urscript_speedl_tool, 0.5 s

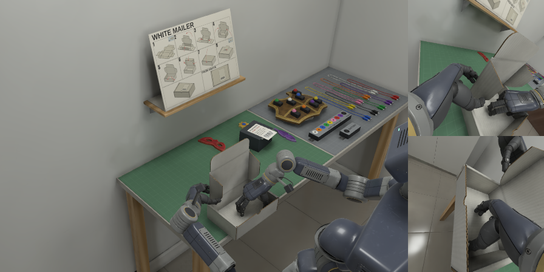R 193 1174 1159, -2 100 1, -96 -1 -27, 80, tips 13 -3 124, 24 93 125, 6 91 124, -10 40 65, -21 39 59. L 37 1066 1125, 73 47 49, 55 0 -83, 48, tips 15 -16 124, 24 -78 125, 7 -78 125, -10 -40 66, -22 -39 60. Base. Camera 1952, 0 58 81, 100 -1 0

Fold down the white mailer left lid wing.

speedl(in_tool([0.000, 0.000, 0.000, 0.00, 0.00, 0.00]), a=5) # right
rq_move(52) # right
set_thumb([0.000, 0.000, 0.000]) # right
set_index([0.000, 0.000, 0.000]) # right
set_middle([0.000, 0.000, 0.000]) # right
set_ring([0.000, 0.000, 0.000]) # right
set_little([0.000, 0.000, 0.000]) # right
speedl(in_tool([0.012, -0.015, 0.029, 0.09, 0.03, -0.04]), a=5) # left
rq_move(167) # left
set_thumb([-0.001, -0.011, 0.000]) # left
set_index([0.000, 0.018, 0.000]) # left
set_middle([0.000, 0.017, 0.000]) # left
set_ring([0.000, 0.000, 0.000]) # left
set_little([0.000, 0.000, 0.000]) # left
set_base([0.000, 0.000, 0.000])
